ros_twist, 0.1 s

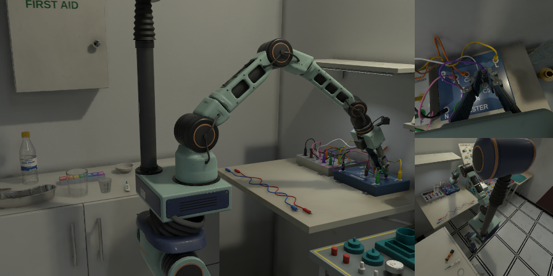R 756 -56 79, 53 -2 -85, -1 -100 2, 21. Base. Camera -482 -1178 555, 41 88 -23, 91 -42 0

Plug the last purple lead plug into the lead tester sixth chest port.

twist: {linear: {x: -0.105, y: 0.002, z: 0.179}, angular: {x: -0.08, y: 0.03, z: 0.05}}
gripper: {position: 0.021}
cmd_vel: {linear: {x: 0.000, y: 0.000}, angular: {z: 0.00}}
